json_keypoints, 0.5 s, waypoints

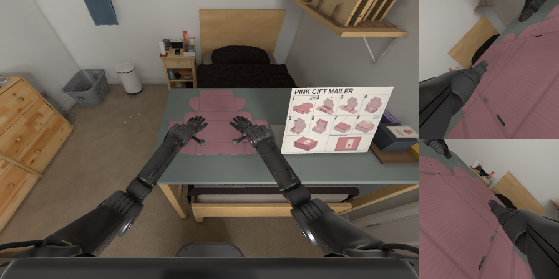R 619 -143 851, 24 3 -97, 96 14 24, 25, tips 50 86 63, 22 119 84, 3 127 88, -14 120 83, -33 101 75. L 618 57 850, 23 -7 -97, -93 27 -24, 25, tips 47 -87 63, 22 -120 83, 3 -128 86, -15 -122 82, -34 -104 70. Base. Head 0 52. Camera 129 0 1436, 61 0 -79, 0 -100 0
{"right": {"points": [590.0, -147.2, 967.3, 597.5, -146.6, 845.5, 640.3, -140.2, 856.4], "thumb": [49.7, 85.6, 63.4], "index": [22.4, 118.7, 84.0], "middle": [3.1, 126.9, 87.6], "ring": [-14.2, 120.4, 83.0], "little": [-32.8, 101.0, 74.6]}, "left": {"points": [590.3, 64.6, 966.8, 596.9, 62.5, 844.9, 638.5, 50.7, 855.5], "thumb": [46.7, -87.0, 62.5], "index": [22.3, -119.9, 82.5], "middle": [3.2, -128.3, 86.1], "ring": [-14.7, -121.9, 81.6], "little": [-33.6, -104.0, 70.4]}, "base": [0.0, 0.0, 0.000], "head": [0.001, 0.907]}

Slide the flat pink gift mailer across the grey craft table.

{"right": {"points": [589.5, -148.5, 885.1, 597.4, -146.6, 763.4, 639.0, -140.5, 773.9], "thumb": [46.9, 87.1, 62.2], "index": [22.3, 120.9, 81.8], "middle": [3.2, 128.8, 85.6], "ring": [-14.3, 121.3, 82.1], "little": [-33.5, 102.7, 72.3]}, "left": {"points": [588.7, 64.4, 884.5, 595.6, 62.3, 762.7, 636.6, 50.6, 773.1], "thumb": [47.5, -86.8, 62.5], "index": [22.1, -120.8, 80.8], "middle": [3.2, -128.5, 86.0], "ring": [-14.5, -121.3, 82.2], "little": [-33.6, -103.4, 70.8]}, "base": [0.0, -0.1, 0.000]}
